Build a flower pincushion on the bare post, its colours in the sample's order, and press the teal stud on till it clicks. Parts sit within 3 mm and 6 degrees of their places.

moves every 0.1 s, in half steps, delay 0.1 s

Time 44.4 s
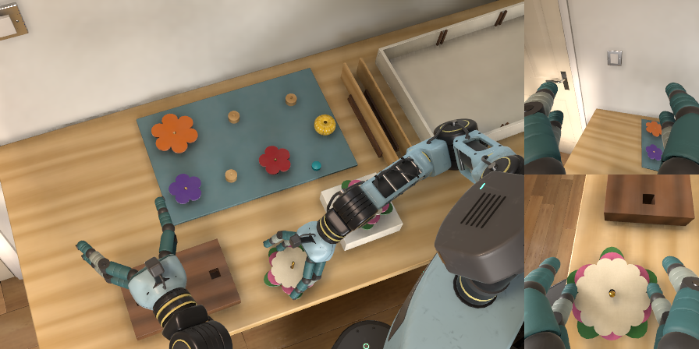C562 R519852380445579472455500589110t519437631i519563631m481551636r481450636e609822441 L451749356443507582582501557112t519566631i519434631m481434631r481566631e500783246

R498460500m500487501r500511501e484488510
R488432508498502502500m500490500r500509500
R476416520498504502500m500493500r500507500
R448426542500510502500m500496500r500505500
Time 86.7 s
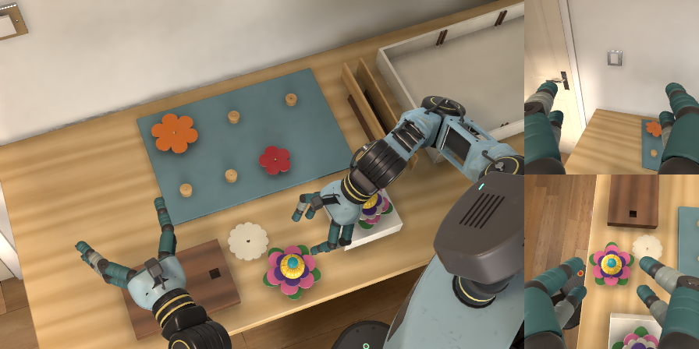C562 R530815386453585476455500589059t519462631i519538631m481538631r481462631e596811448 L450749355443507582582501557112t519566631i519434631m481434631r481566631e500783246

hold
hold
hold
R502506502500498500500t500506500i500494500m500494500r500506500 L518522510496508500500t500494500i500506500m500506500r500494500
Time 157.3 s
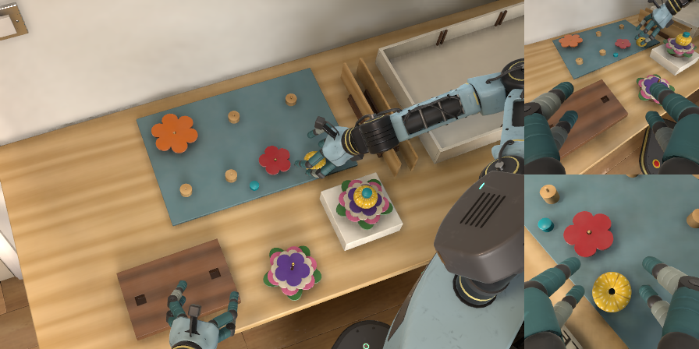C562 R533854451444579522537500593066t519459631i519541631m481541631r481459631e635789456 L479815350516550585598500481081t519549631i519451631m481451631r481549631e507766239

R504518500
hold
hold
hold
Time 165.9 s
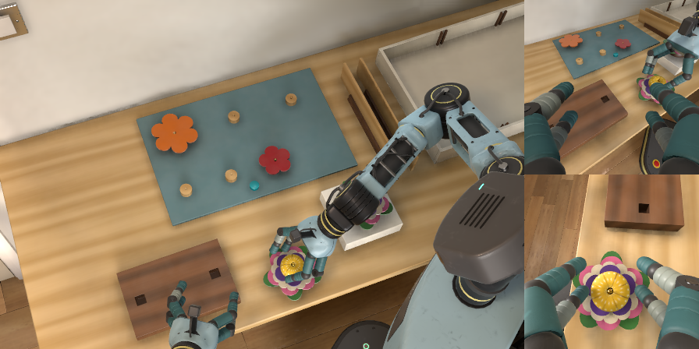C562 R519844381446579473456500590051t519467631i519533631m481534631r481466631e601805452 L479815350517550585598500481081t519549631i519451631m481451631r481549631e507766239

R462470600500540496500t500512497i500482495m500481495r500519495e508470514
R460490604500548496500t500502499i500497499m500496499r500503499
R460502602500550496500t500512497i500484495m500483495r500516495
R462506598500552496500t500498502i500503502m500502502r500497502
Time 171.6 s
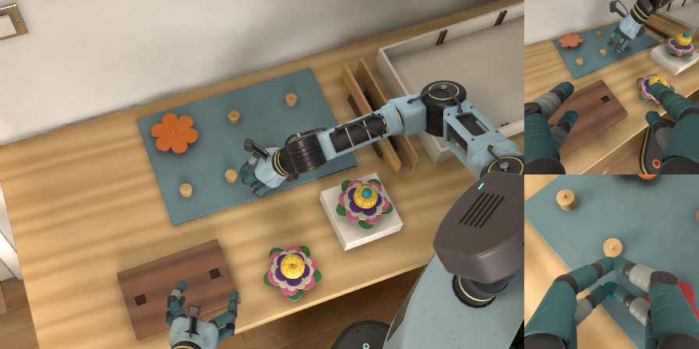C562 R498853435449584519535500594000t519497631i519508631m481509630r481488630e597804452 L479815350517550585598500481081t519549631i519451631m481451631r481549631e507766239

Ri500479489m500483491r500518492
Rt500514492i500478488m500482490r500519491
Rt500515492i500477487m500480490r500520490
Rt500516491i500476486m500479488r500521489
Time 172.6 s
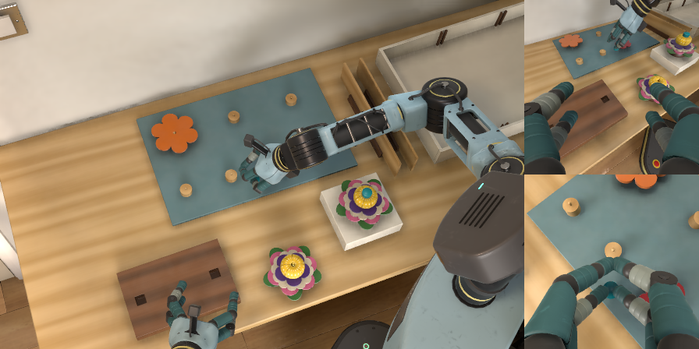C562 R498848435449584519534500594000t519497630i519507631m481509630r481489630e597802452 L479815350517550585598500481081t519549631i519451631m481451631r481549631e507766239

R526424438500464500500t500520487i500469479m500472482r500528483
R534434420500458500500t500521487i500468478m500471481r500529482
R538450408500452500500e510480510
R540466402498450500500e506486506
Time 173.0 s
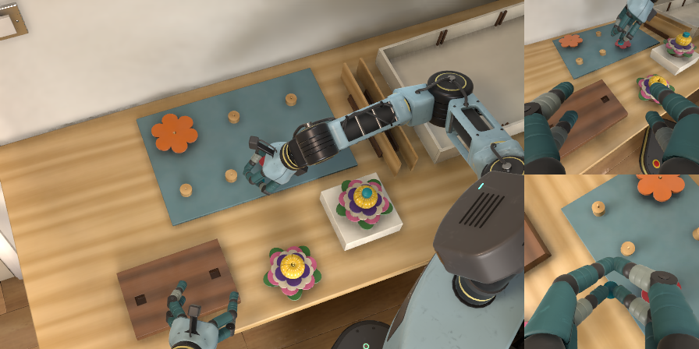C562 R501837426446584510518500598000t519498630i519507631m481509630r481489630e599798454 L479815350517550585598500481081t519549631i519451631m481451631r481549631e507766239

R542480398498450500500e504492504
R542488398498450500500e502498502
R544494394500448500500
R546498390500448500500
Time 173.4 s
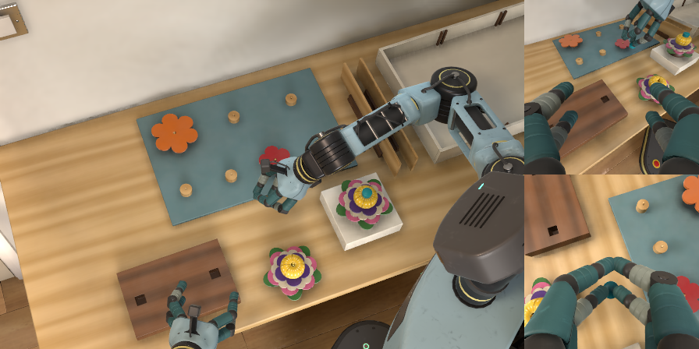C562 R507833411445584496492500600000t519498630i519507631m481509630r481489630e600797455 L479815350517550585598500481081t519549631i519451631m481451631r481549631e507766239

R548502388500450500500
R548506388498456498500
R544514398498464498500
R536524414498474500500
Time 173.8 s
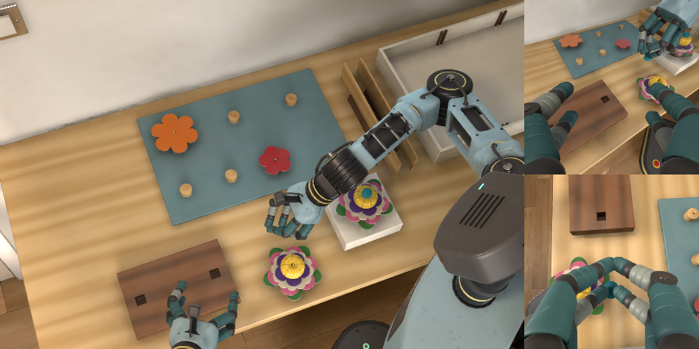C562 R514833393448584482466499594000t519498630i519507631m481509630r481489630e598798454 L479815350517550585598500481081t519549631i519451631m481451631r481549631e507766239

R528530438498484500500
R518532462
R512524480500496500500
R508516490
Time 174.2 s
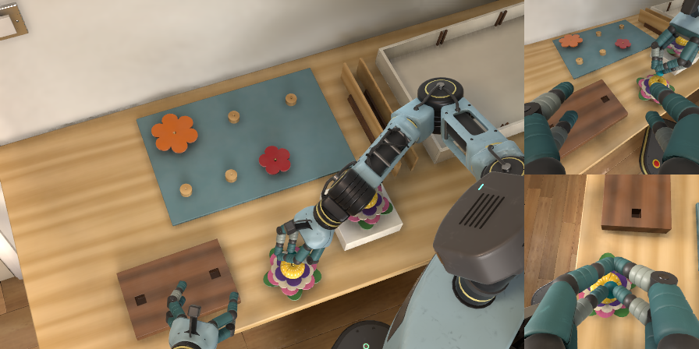C562 R518837382451584476456500590000t519498630i519507631m481509630r481489630e595802452 L479815350517550585598500481081t519549631i519451631m481451631r481549631e507766239

hold
hold
hold
hold
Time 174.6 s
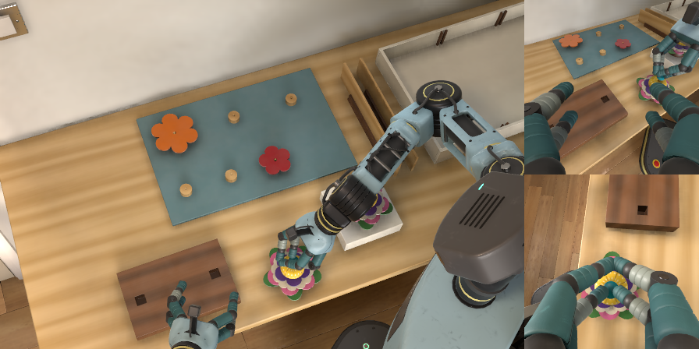C562 R519839380451584476455500589000t519498630i519507631m481509630r481489630e595803451 L479815350517550585598500481081t519549631i519451631m481451631r481549631e507766239

hold
hold
R502498502
hold
hold
R502500502
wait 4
R502502500
R502504498
R502508498
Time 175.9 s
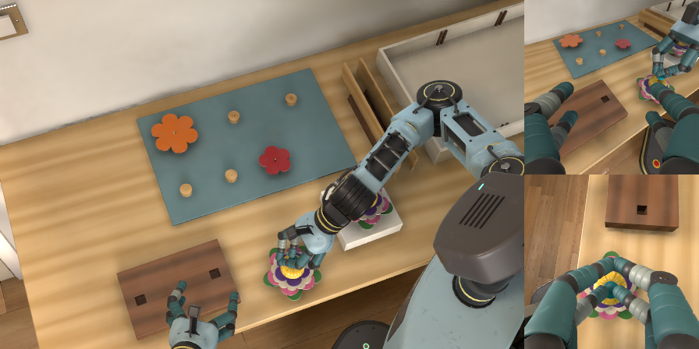C562 R519840381451584476455500589000t519498630i519507631m481509630r481489630e595803451 L479815350517550585598500481081t519549631i519451631m481451631r481549631e507766239

R504512498e502498502
R504514500
R504514500
R502514502
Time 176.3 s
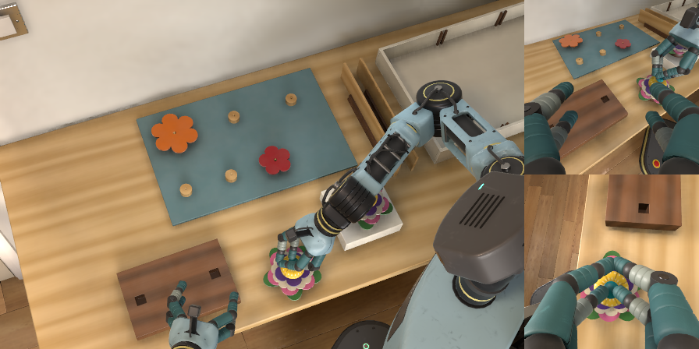C562 R519841380451584476455500589000t519498630i519507631m481509630r481489630e595803451 L479815350517550585598500481081t519549631i519451631m481451631r481549631e507766239

R502514500
hold
R502500500
hold
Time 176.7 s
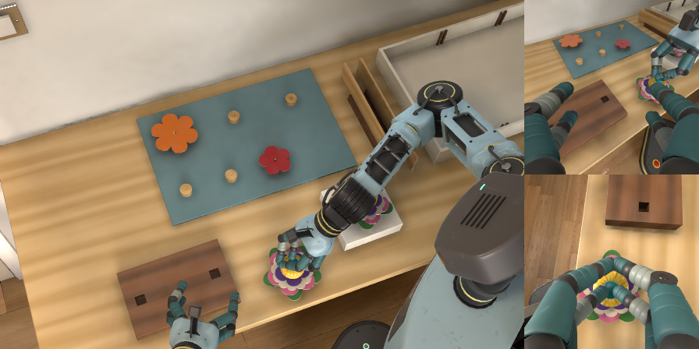C562 R519842380451584476455499589000t519498630i519507631m481509630r481489630e596804451 L479815350516550585598500481081t519549631i519451631m481451631r481549631e507766239

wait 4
R502498500
R502496500
hold
hold
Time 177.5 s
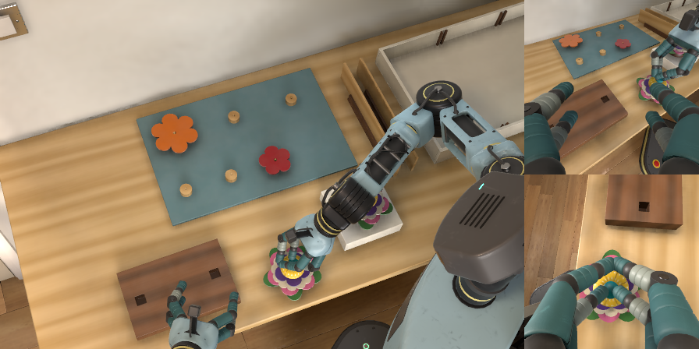C562 R519842380452584476455500589000t519498630i519507631m481509630r481489630e595804451 L479815350517550585598500481081t519549631i519451631m481451631r481549631e507766239

Rt500520487i500469479m500472482
Rt500508494i500481488m500483490r500518490
Rt500484501i500508499m500508500r500494500
Rt500467501i500528500m500527501r500476501
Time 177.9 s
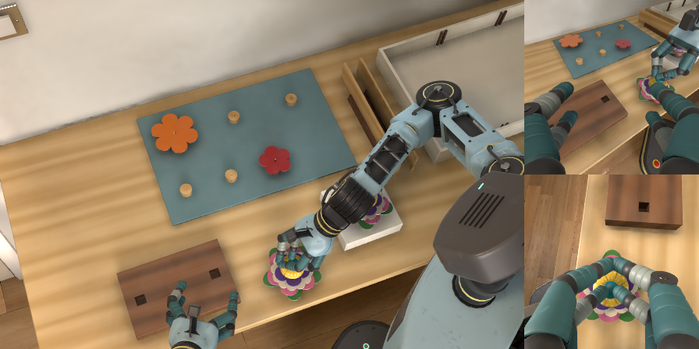C562 R519842380451584476455500589000t519496630i519507630m481509630r481489630e595804451 L479815350517550585598500481081t519549631i519451631m481451631r481549631e507766239

Ri500531501m500531501r500471501
Rt500479500i500525501m500524501r500477501
Ri500512500m500511500r500490500
Rm500503500
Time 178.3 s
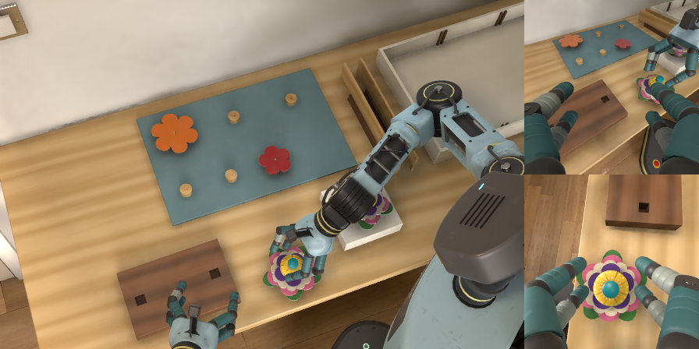C562 R519842380451584476455500589054t519464631i519535631m481537631r481463631e595803451 L479815350517550585598500481081t519549631i519451631m481451631r481549631e507766239

R502496500
R504486500t500499500
R506468502
R512444504
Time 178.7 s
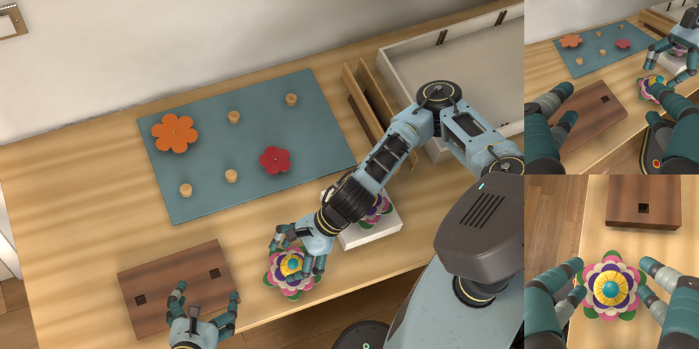C562 R519841380451584476455500589059t519462631i519538631m481538631r481462631e595803451 L479815350517550585598500481081t519549631i519451631m481451631r481549631e507766239

R518422508
R530406514
R540400520
R546408522e526448526
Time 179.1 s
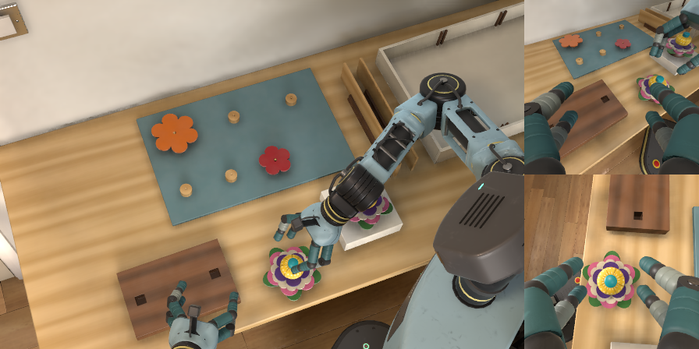C562 R522829382451584476455500589059t519462631i519538631m481538631r481462631e595799453 L479815350517550585598500481081t519549631i519451631m481451631r481549631e507766239

R548420522
R540438520
R530454516
R518472510
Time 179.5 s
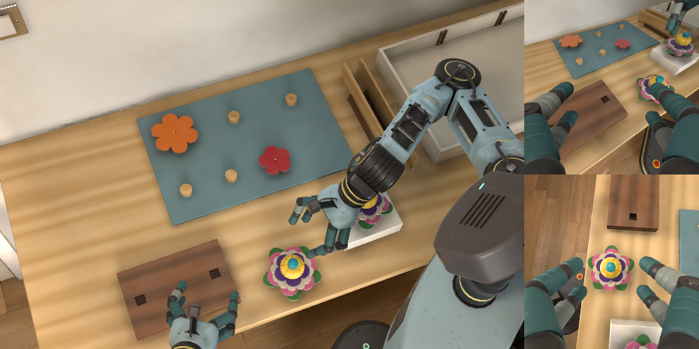C562 R528816385451584476455500589060t519462631i519538631m481538631r481462631e600792457 L479815350517550585598500481081t519549631i519451631m481451631r481549631e507766239

hold
hold
hold
hold
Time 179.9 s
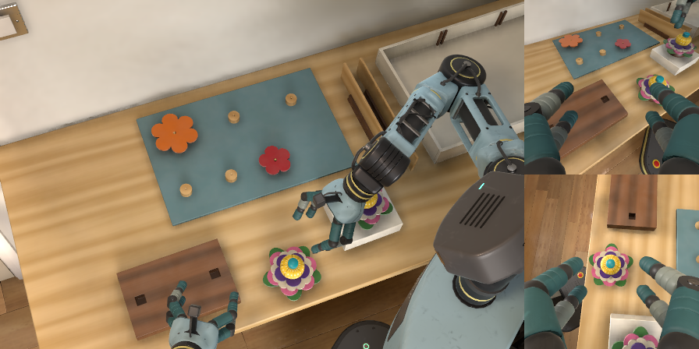C562 R530814386451584476455500589060t519462631i519538631m481538631r481462631e601790457 L479815350517550585598500481081t519549631i519451631m481451631r481549631e507766239

hold
hold
hold
hold
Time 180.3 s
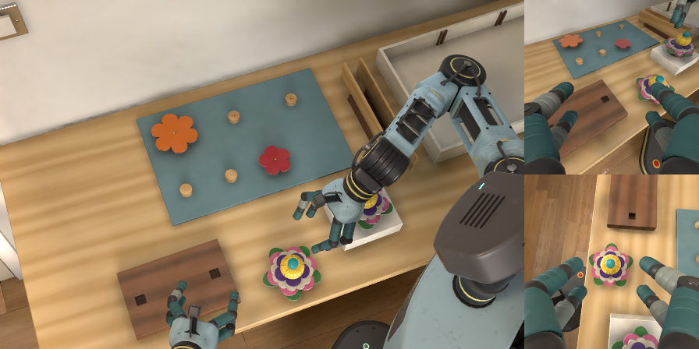C562 R530814386451584476455500589060t519462631i519538631m481538631r481462631e601790457 L479815350517550585598500481081t519549631i519451631m481451631r481549631e507766239

hold
hold
hold
hold
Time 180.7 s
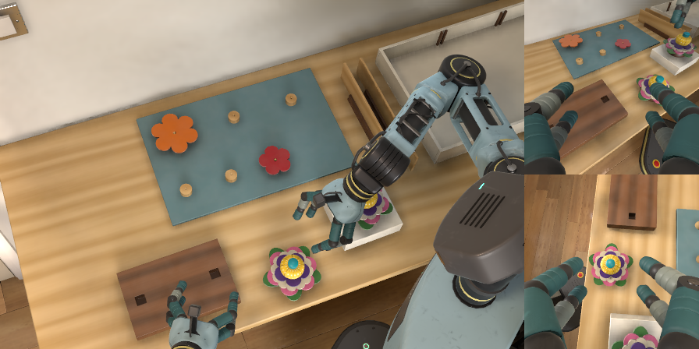C562 R530814386451584476455500589060t519462631i519538631m481538631r481462631e601790457 L479815350517550585598500481081t519549631i519451631m481451631r481549631e507766239

done
